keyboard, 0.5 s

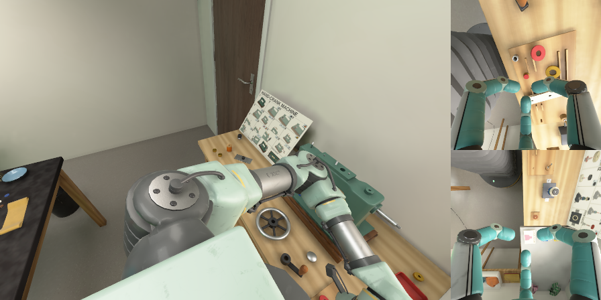R 401 312 -279, 0 100 0, 100 0 -9, 40, tips 0 -28 133, 24 14 133, -24 14 133. L 279 637 55, 0 100 0, 75 0 66, 22, tips 0 19 132, 17 -10 133, -16 -9 133. Base. Head 65 41. Camera 708, 0 65 76, 100 0 0

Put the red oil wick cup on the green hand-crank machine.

L> f5 x1
